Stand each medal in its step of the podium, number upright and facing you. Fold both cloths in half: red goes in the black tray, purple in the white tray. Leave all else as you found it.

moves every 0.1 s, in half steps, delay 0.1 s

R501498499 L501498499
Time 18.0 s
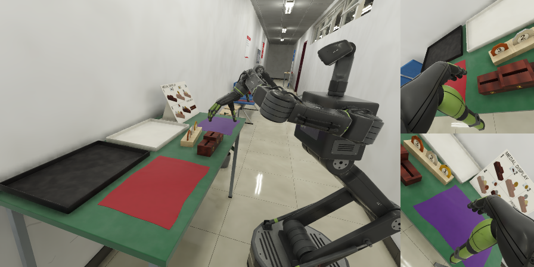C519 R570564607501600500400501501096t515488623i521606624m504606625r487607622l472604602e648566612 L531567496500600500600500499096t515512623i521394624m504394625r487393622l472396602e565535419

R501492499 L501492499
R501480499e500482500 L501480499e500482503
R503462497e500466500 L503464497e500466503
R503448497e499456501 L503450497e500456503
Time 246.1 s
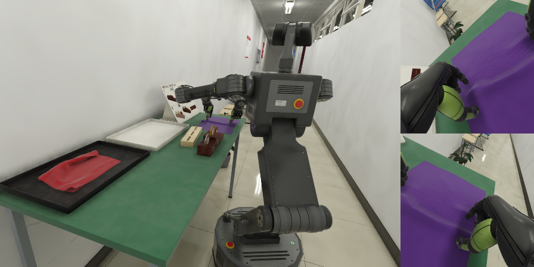C519 R563607626474596510535500594027t515518625i515576626m506544574r490540566l479539560e644565592 L523604641497600502465501406034t515487624i515420625m506456574r490460566l479461560e480551551

R501508499 L503514497
R503510497 L501516499
R503508497 L501514499
R501508499 L503512497
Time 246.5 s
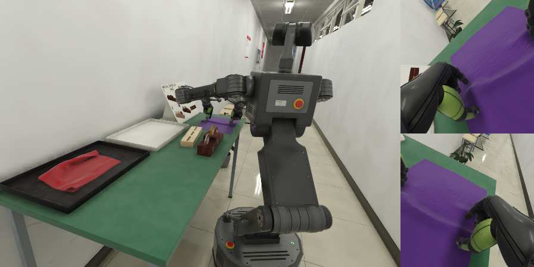C519 R563609626474596509535500594027t515518625i515576626m506544574r490540566l479539560e644566591 L523607641495600502465500406034t515487624i515420625m506456574r490460566l479460560e481552551

R501506499 L503510497
R503504497 L503508500
R503502497
R501502499 L503500497
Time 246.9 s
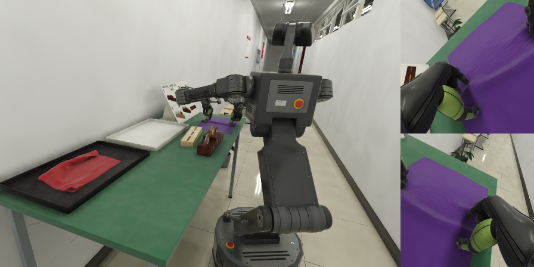C519 R563611626474596510535500594027t515518625i515576626m506544574r490540566l479539560e644566591 L523610641495600502465500406034t515487624i515420625m506456574r490460566l479460560e481553551

hold
hold
hold
R501500499 L503500500
R501504499 L503506500
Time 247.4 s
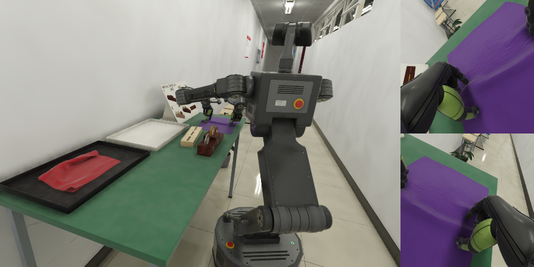C519 R563612626474596509535500594027t515518625i515576626m506544574r490540566l479539560e644567591 L523610641495600502465500406034t515487624i515420625m506456574r490460566l479460560e481554551

R501508499 L501510499
R504510498 L501510496
Rt501500500
R503508500
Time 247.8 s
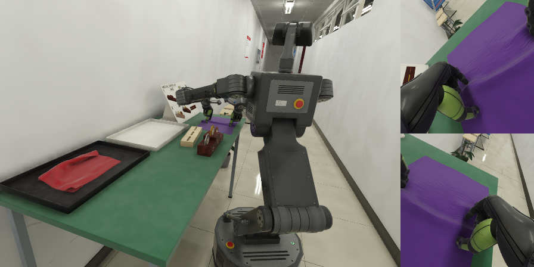C519 R563612626473596510534500594026t515518624i515576626m506544574r490540566l479539560e644567590 L523611641496600503465501406033t515487624i514420625m506456574r490460566l479460560e481554551

L501510499
R501508499501502499500i499499500 Li501500501
hold
Ri499499499 Lt501500501i501499501
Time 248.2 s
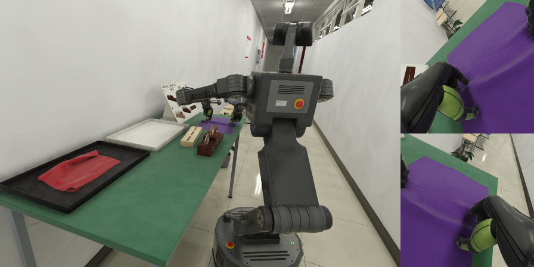C519 R563612626474596510535500594026t515518624i515576626m506544574r490540566l479539560e644567590 L523611642496600503465502406033t515487624i514421625m506456574r490460566l479460560e481554551

R503508500 Li501498500
Lt501499500
hold
Ri500501501 Li501498500
R503508500499500499500 Li501497500
R503508500497500500500 L501510496
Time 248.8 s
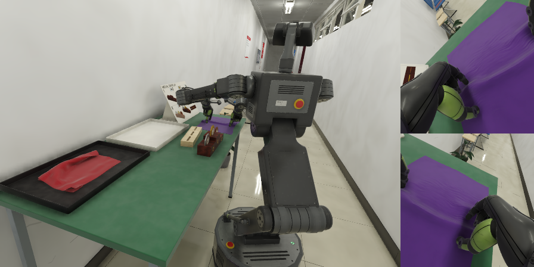C519 R563612626474596510535500594026t515518624i514575625m507544574r490540566l479539560e644567590 L523611642496600503465501406033t515487624i515421625m506456574r490460566l479460560e481554551

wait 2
Ri501501500
hold
Li501497501
hold
Rt499512500i500489500 L501510496t500488500i500511500
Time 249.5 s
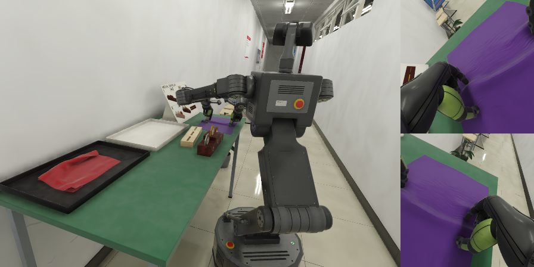C519 R563612626474596509535501594026t516518624i515575625m507544574r490540566l479539560e644567590 L523611642495600503465501406033t515487624i515420625m506456574r490460566l479460560e481554551

L500510494i500512500
R500508497t499512500i500491500 L501510493t500488500i500512500
Rt501509498i502487498m500500499r500500499l500501499 L500510492t501488500i501498500
R500508492t502517495i503478494m500500497r500500497l501500497 L497510489t501497499i501508499
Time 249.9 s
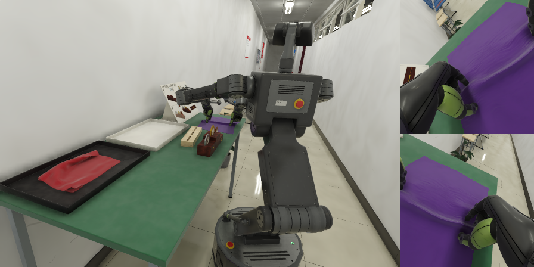C519 R563612626474596510535500594014t515528625i515572626m507544574r490540566l479539560e644567590 L523611642496600503465502406023t514478625i514424626m506456574r490460566l479460560e481554551

R498508490t502522491i504471490l501500497 L497510489t501488497i502519496m500500498r500499498l500500498
Rt501517493m500500497r500500497l501500497 L498510490t502481494i504529493m500500497r500500497
R500502494t501512495i503485494m500500497r500500497l501500497 L498510487t502480494i504530492m500500497r500500497l500500497
R501504493m500500497 L498508487t501486495m500500497r500500497
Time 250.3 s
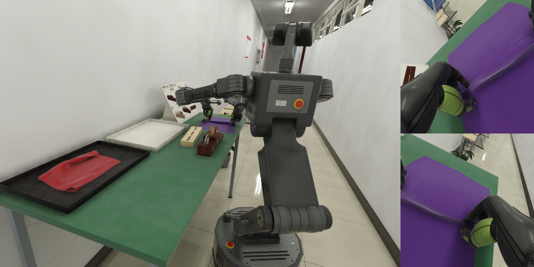C519 R563613626474596509535501594000t517541621i516557623m507544571r490540563l479539557e644568590 L523611641496600503465502406005t516466622i515435624m506456572r490460564l479460558e481554550

R501506493t500510496i502485495m500500497r500500497l500500498 L498504490t501491497i502512496m500500497r500500497l501499498
R501506493t499508497i501487496m500500497l500500498 L498506490t501490497i502513496m500500497r500500497l501499498
Rt499507498i501489496m500500497r500501497 L498508490t501489496i502514495m500500497r500500497l500499498
R501508493t499504500i501492498m500500497l500501498 L497510489i502515495m500500497r500500497l500500498
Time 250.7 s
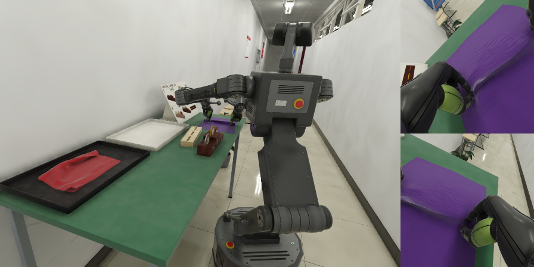C519 R563613625473596509535500594000t517541621i516557623m507544567r490540559l479539554e644568590 L523611640496600503465502406000t516459621i517443623m507456568r490460561l479460555e480554549

Rt499501500i501495499m500500497 Lt501491497i502513496m500500497l500500498
Rt499498501i500497500m500501498r500501499l500501499 L497510492t501494498i502510497m500500497r500499498l500500498
Rt499498501i500498500m500501500r499502500l500501500 Lt500497500i501507499l500499498
Rt499498501i500500501m500500502r499501501l500501501 Lt500499501i500504500m500499498
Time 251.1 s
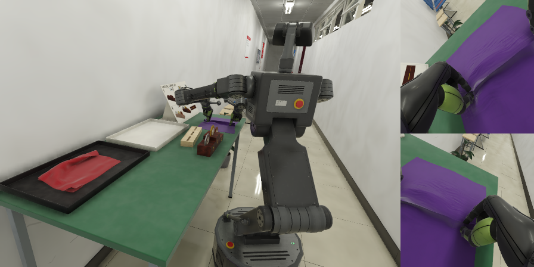C519 R563613625473596510535500594000t516539622i516557624m507544563r490541557l479540552e643568590 L522611640496600504465502406000t516460621i516443623m507456565r491460558l479459553e480554549

Rt500497501m500499504r500500502l500500502 Lt500501501i500502500m500499499r499499499
Rt499497501m499499504r500499503l501499503 Li500501500m500500501r499498500
Ri499501500m499500504r500499504l501499503 Lt500501500i500501500m500501503r500499502l500501502
Rt500502500i500497499m500500503 Lt500498499i500504499m500501504r500500503
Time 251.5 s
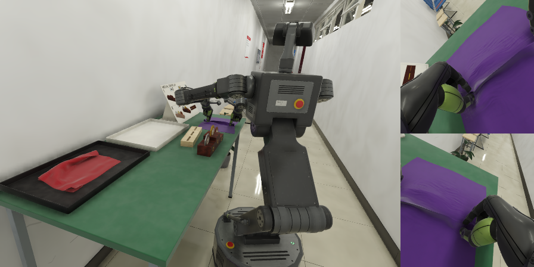C519 R563612625473596510535500594000t516537623i516557625m507544567r490542559l478540554e643568590 L522611639496600504465502406000t515462623i516443624m507455563r490458557l478458551e480554549

Rt500507498i501493498m500500501r500501500 Lt500494498i501508498m500500501r500500501
Rt501508497i502491497m500500497r500500497l500501498 Lt501493498m500499499r500499498l500499499
Ri501491497r500500497 Lm500499498
Rt500506498i501491497m500500497r500501497l500501498 Lm500499498l500499498
